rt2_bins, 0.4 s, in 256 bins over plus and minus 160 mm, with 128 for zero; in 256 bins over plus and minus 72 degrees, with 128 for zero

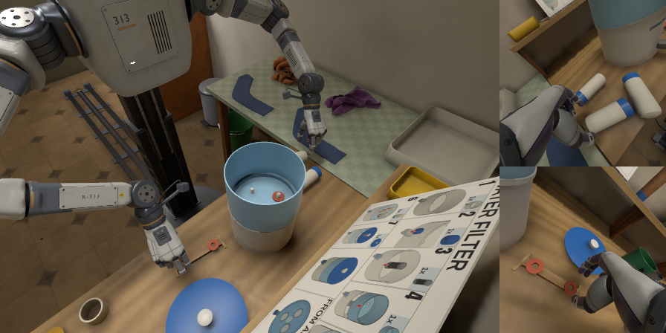R 446 -224 63, 0 0 -100, 99 -17 0, 45, tips 14 17 124, 24 77 125, 6 77 126, -10 40 66, -22 39 60. L 417 359 84, -7 -18 -98, -92 39 0, 39, tips 15 -10 124, 15 -84 125, 6 -43 75, -10 -40 66, -21 -39 60. Base. Camera 803 -268 781, -49 44 -75, 68 73 -2

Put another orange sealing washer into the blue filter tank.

0 128 128 108 128 128 128 134 128 128 128 128 128 128 128 128 128 128 128 128 128 128 128 128 128 128 128 128 128 151 128 128 128 128 128 128 128 128 128 128 128 128 128 128 128 128 128 128
